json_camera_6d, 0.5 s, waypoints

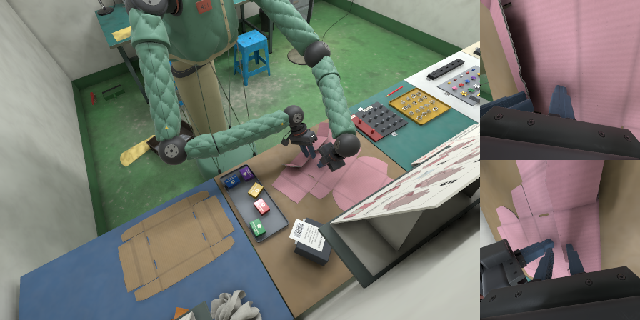R 317 -23 1034, 48 76 44, -57 -12 81, 26. L 365 23 1036, -15 37 92, 44 85 -27, 0. Base. Camera 905, -9 -57 -81
{"right": {"position": [0.317, -0.023, 1.034], "rotation": [-0.673, 0.639, -0.374, -0.567, -0.120, 0.815], "gripper": 0.026}, "left": {"position": [0.365, 0.023, 1.036], "rotation": [0.884, -0.368, 0.290, 0.444, 0.854, -0.271], "gripper": 0.000}, "base": [0.000, 0.000, 0.000]}

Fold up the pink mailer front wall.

{"right": {"position": [0.327, -0.010, 1.038], "rotation": [-0.672, 0.641, -0.371, -0.553, -0.102, 0.827], "gripper": 0.024}, "left": {"position": [0.364, 0.029, 1.050], "rotation": [0.882, -0.364, 0.299, 0.443, 0.857, -0.263], "gripper": 0.000}, "base": [0.000, 0.000, 0.000]}
